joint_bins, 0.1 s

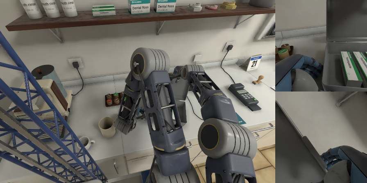R joints -65 64 19 37 -16 27 -1, 446 642 194, 7 29 -96, 22 93 30, 53, tips 13 7 105, 18 73 105, 3 73 105, -10 73 102. L joints 89 45 -28 141 118 74 -113, 217 517 35, 71 5 -70, 7 -100 0, 46, tips 11 -10 104, 18 -68 106, 3 -69 105, -10 -66 102. Torso joints 601. Camera 79 81 685, 15 70 -70, 98 -21 0

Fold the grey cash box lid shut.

128 121 127 141 124 121 134 170 128 128 128 128 128 128 128 128 128 128 128 128 128 128 128 128 128 128 128 98 128 128 128 128 128 128 128 128 128 128 128 128 128
